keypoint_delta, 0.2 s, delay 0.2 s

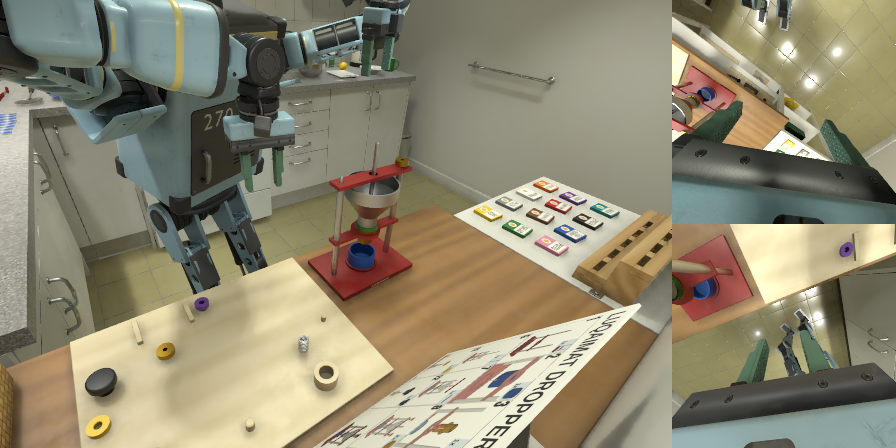R -117 300 575, 1 100 1, -88 1 -47, 44. L 107 139 889, 0 100 0, 49 0 87, 110. Base. Camera 488, 4 56 83, 100 -6 0

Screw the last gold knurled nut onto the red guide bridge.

R446544435488501513511500482 L500500500499499500499499500
